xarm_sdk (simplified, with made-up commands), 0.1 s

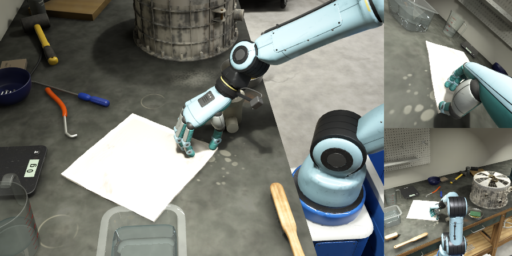R 587 -48 20, 1 0 -100, 96 27 1, 41, tips 18 28 148, 25 86 149, 5 86 149, -15 87 145, -33 89 130. Camera 641 765 781, -3 -76 -65, -100 5 -1
arm.set_servo_cartesian([587.4, -48.0, 19.8, 179.4, 0.1, 105.4])
arm.set_gripper_position(304)
arm.move_thumb(18.0, 27.9, 147.9)
arm.move_index(24.8, 86.5, 149.2)
arm.move_middle(4.7, 86.4, 149.2)
arm.move_ring(-14.7, 86.5, 144.6)
arm.move_little(-32.7, 88.7, 130.4)

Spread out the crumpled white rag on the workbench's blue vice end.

arm.set_servo_cartesian([566.4, -60.1, 16.7, 180.0, 0.1, 106.9])
arm.set_gripper_position(316)
arm.move_thumb(17.5, 25.6, 147.7)
arm.move_index(24.8, 84.5, 149.2)
arm.move_middle(4.7, 85.5, 149.1)
arm.move_ring(-14.8, 86.5, 144.7)
arm.move_little(-32.6, 88.6, 130.4)
